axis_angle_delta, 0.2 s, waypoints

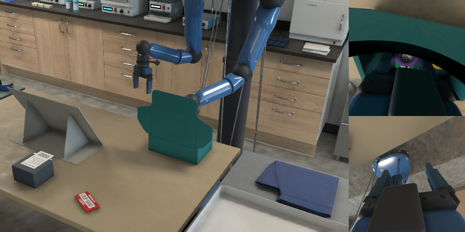R 338 -334 167, 3 -1 -100, -16 -99 1, 88. L 509 66 38, 0 0 -100, 7 -100 0, 66. Base. Camera 1919 873 1007, -75 -48 -45, -55 84 3

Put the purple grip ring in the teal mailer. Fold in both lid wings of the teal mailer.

right position: 0.0 0.0 0.0; gripper: 4.8
left position: 0.0 0.0 0.0; gripper: 8.8
base: 0.0 0.0 0.0
